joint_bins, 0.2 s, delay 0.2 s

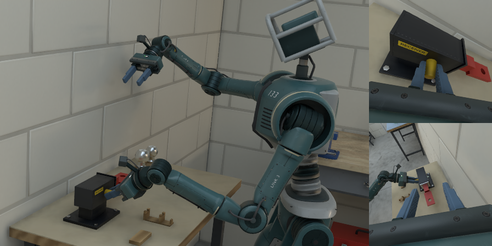R joints 83 43 -53 85 -80 69 -20, 588 -136 400, 41 71 -57, 87 -50 0, 51. L joints 20 10 -6 95 -146 61 -6, 602 156 87, 71 -43 -56, -34 -90 26, 21. Torso joints 459. Base. Camera 399 1773 733, 0 -97 -24, -100 -2 9

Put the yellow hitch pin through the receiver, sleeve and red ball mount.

128 128 128 128 128 128 128 117 128 128 128 128 128 128 128 92 128 128 128 128
